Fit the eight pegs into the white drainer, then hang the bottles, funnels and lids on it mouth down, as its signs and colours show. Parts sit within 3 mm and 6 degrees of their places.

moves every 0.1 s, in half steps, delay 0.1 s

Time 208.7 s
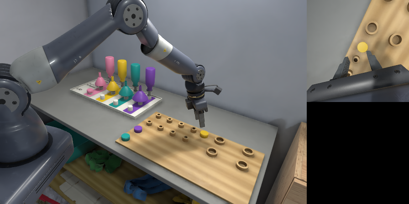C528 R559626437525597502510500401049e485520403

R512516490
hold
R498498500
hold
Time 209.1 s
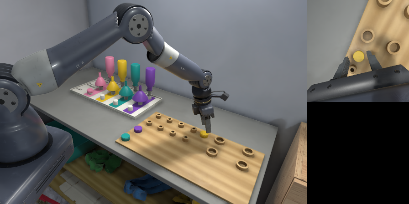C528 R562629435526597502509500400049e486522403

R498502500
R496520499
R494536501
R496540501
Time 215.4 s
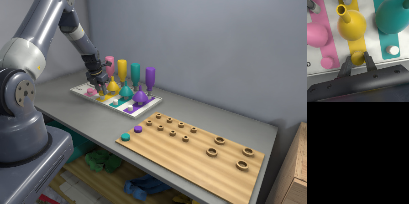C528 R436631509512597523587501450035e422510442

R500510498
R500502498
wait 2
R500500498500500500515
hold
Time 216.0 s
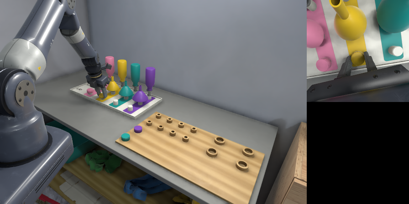C528 R436634509513597523587500450035e422512443

hold
hold
hold
hold
R503474495
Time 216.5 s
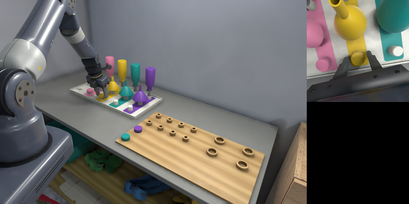C528 R436634509513597523587500450050e422512443

R507452487500502502500
R518452465498510502500
R529468441496518501500
R540482419495522503500
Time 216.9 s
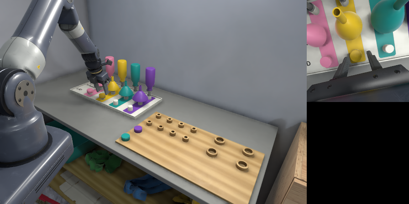C528 R438627506513597521585500448050e422506439

R545494407495526503500
R551500398495528503500
R548500400495528503500
R549500398497530505500
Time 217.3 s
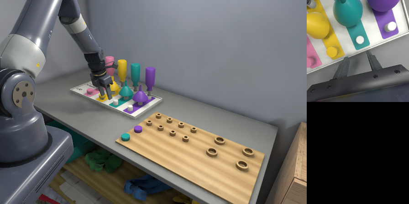C528 R447625487515598516574500433050e428498431

R548500400497528505500
R550500400495528503500
R548500402495528503500
R548498400497528505500
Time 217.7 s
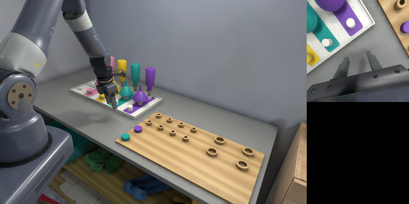C528 R459625462514599509555500417050e437491421

R548498402497528505500
R548500402497528505500
R545500403497528505500
R542500409497526503500
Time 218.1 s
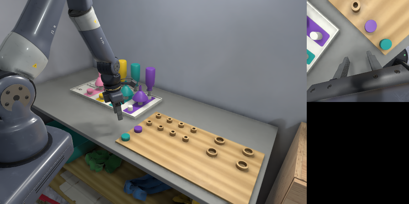C528 R469625443511599505538501408050e444489414

R538504420497522503500
R526516444498516502500
R515524470498508502500
R505518487
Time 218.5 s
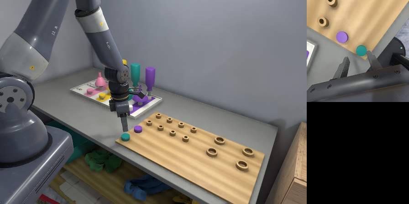C528 R477627427509600502522500403050e452488406

R503506497500502500500
hold
hold
hold
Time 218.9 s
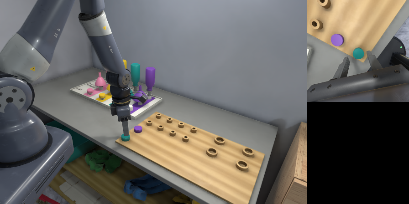C528 R478629425508600502521500402050e455490407

hold
R498500500
R498500502
hold
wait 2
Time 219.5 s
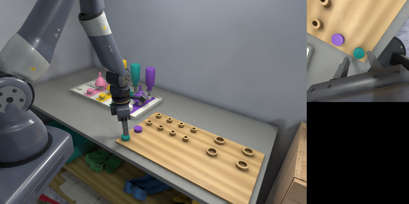C528 R477629426508600501521500402050e454490407

R501520496
R501540496
R500542498502500500500
R498534498
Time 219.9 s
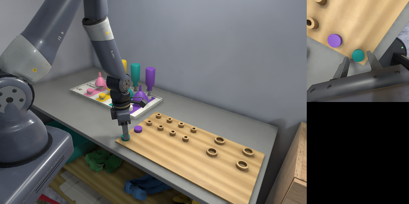C528 R477636425508600502521500402050e459495410

R498520498
R500504500
hold
R500498500500500500483
hold
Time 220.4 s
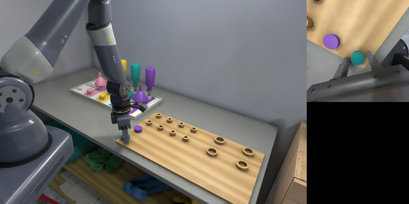C528 R477638425508600502521501402050e460497412

hold
hold
hold
hold
R497484503500498500500
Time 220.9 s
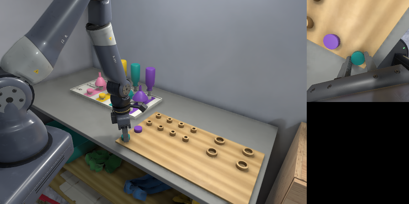C528 R477638425508600502521500402035e460497412

R495470515500496500500
R487468542500488500500
R479474571500480500500
R472480592500474500500
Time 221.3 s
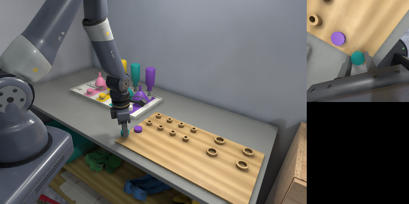C528 R476633429508600503525500403035e456494412

R469482604500472500500
R467484607500470500500
R467484607500470500500
R468484603500470500500
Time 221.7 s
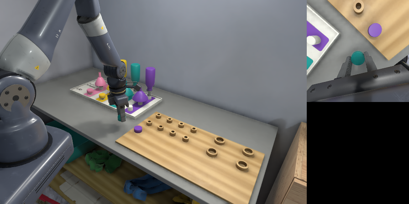C528 R469629454508600504547500412035e444495422

R469484606502470500500
R469484606502470500500
R467486607500470500500
R469488598500474500500
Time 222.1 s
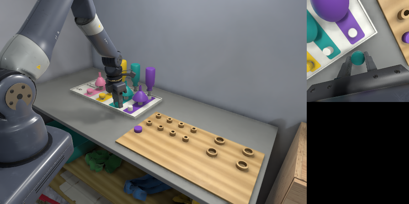C528 R462626475507600505564500423035e439498428

R473494586502476500500
R483508562502482500500
R490520535502490500500
R497516514
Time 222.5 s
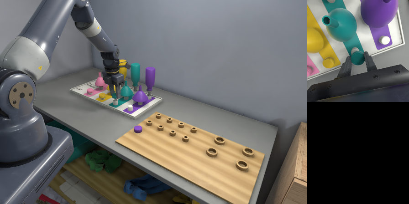C528 R457626494506600506577500436035e435505435

hold
hold
R501500496500500500500
hold
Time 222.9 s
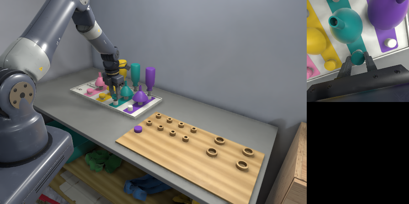C528 R456628496505600507578500437035e435508437

hold
R501498496
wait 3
R499514496
R499526496
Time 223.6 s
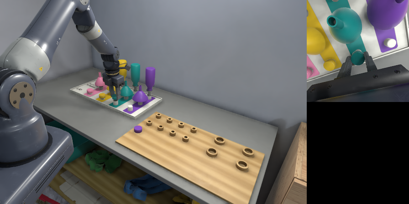C528 R456628495505600507578500437035e435508437

R500528498
R500520498
R500512498
R500502498
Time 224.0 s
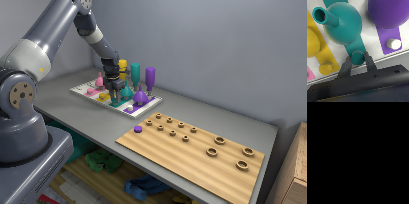C528 R456634495505600507578500437035e436511439

hold
hold
R500500498500500500514
hold
hold
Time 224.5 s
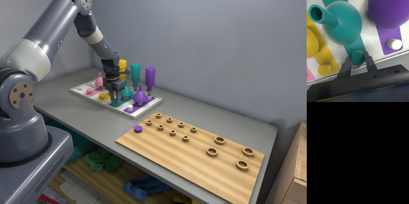C528 R456634495505600507578500437040e436511439

hold
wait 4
R498496500
hold
R500496500
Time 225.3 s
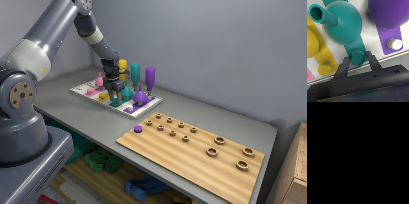C528 R456634495505600507578500437049e436511439

hold
hold
R501476494
R507454487500502500500
R519444467502508500500
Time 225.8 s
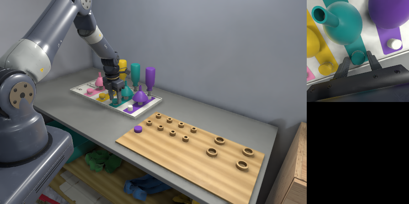C528 R456630495505600507578500437049e436508437

R530450447502514498500
R542462429502518498500
R548480418500520498500
R553492413501520496500
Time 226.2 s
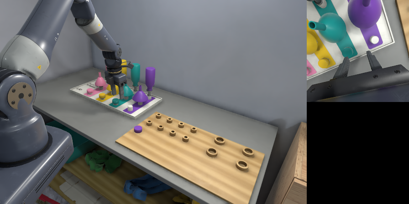C528 R462622485507599508572501430049e438500429

R551498413503520497500
R552504411503522497500
R551508413501522496500
R551510413501520496500
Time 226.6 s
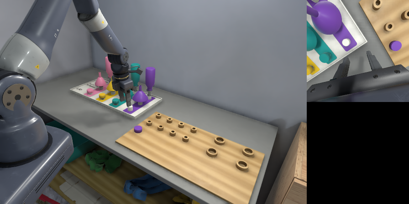C528 R475622464511599508558500418049e446493418

R551510415501520496500
R548514418501520496500
R542518427501518496500
R529522449501512496500
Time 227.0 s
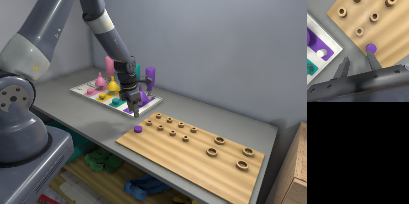C528 R485624448514599507546500411049e451492413

R517524471500506498500
R505518487
R501506496500502500500
hold
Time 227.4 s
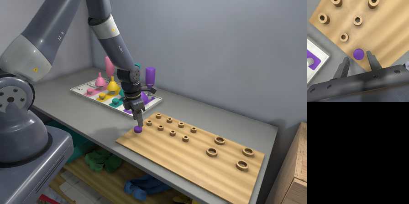C528 R490629440516599507541500409049e456494411

hold
hold
R500520498
R500540498
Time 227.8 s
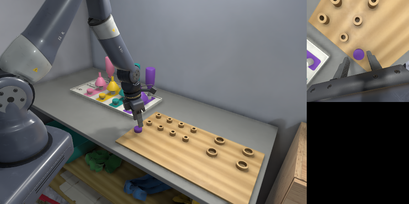C528 R490629440516598507540500408049e456494411

R500542498
R498532500
R498518500
hold
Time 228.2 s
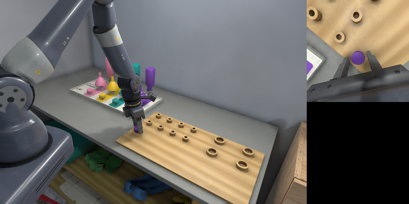C528 R490638440516599507540500408049e460500415

hold
R500498498500500500484
hold
hold
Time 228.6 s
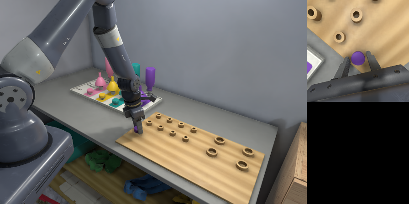C528 R490638440516599507540500408037e461501416

hold
hold
hold
R497486503
R496470511500498500500
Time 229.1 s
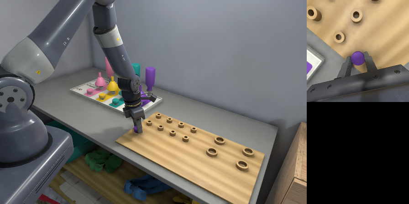C528 R490638440516599507540500408035e461501416

R489464534500492500500
R481468559500486500500
R474472582500482500500
R471474596500480500500
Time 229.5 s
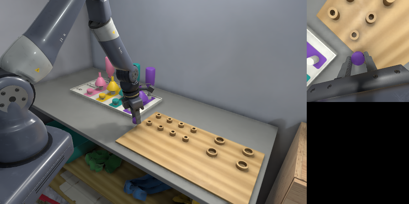C528 R487631450515599508547500412035e455497416

R468474600500480500500
R469476598502480500500
R473480588502482500500
R477488579500484500500
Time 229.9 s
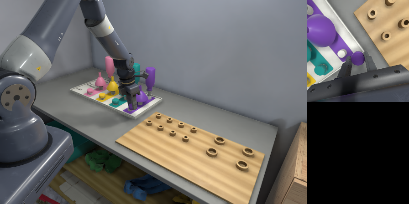C528 R479625473514599510561500421035e446499425

R482504555500490500500
R489516530502494500500
R496514511
hold
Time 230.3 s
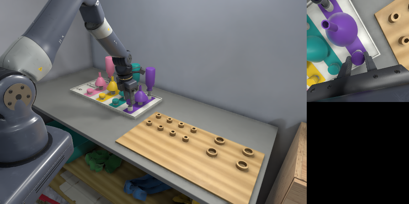C528 R477627482513599511565500424035e445502429

hold
hold
R501514496
R501528496
R501530496
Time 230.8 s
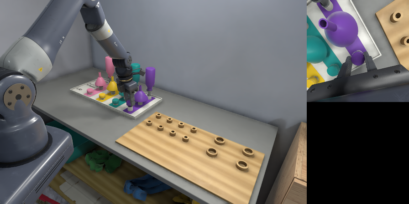C528 R477629482513599511565500424035e445504430

R500522498
R498512498
R500502498
hold
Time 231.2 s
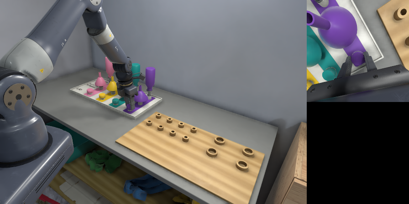C528 R477634482513599511565500424035e447507432

hold
R498498500500500500515
hold
hold
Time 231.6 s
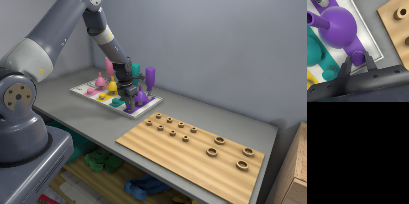C528 R477633482513599511565500424046e446507432

hold
hold
hold
R500478498
R500452498
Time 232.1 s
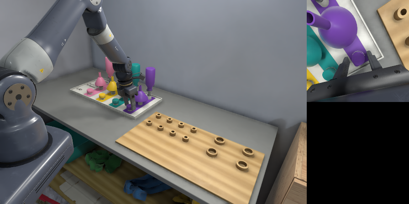C528 R477633482513599511565500424050e446507432

R497428493
R494412489
R489408477
R481414465
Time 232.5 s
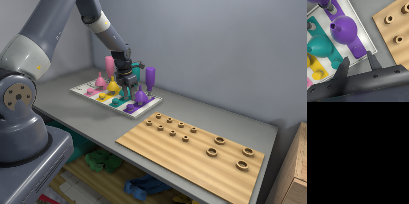C528 R476617480513598512565500424050e443498425

R474428451
R471444447
R474464451
R479480463
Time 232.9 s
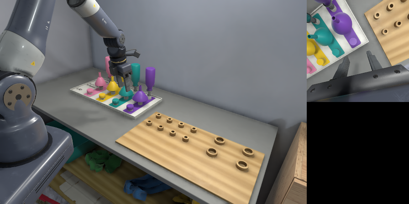C528 R470603470513598512565500424050e436485413

R488492479
hold
hold
hold
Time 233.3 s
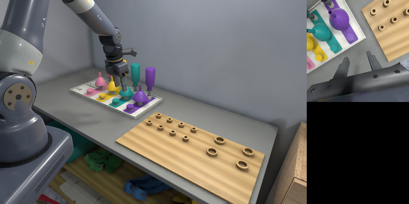C528 R468601466513598511565500424050e434482408

hold
hold
hold
hold
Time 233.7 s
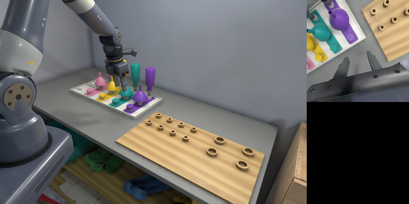C528 R468601466513599511565500424050e434482408

hold
hold
hold
hold
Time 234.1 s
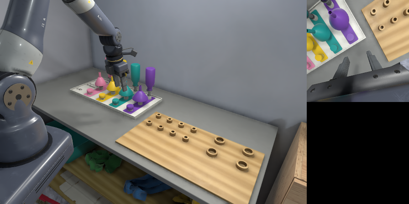C528 R468601466513599511565500424050e434482408

done
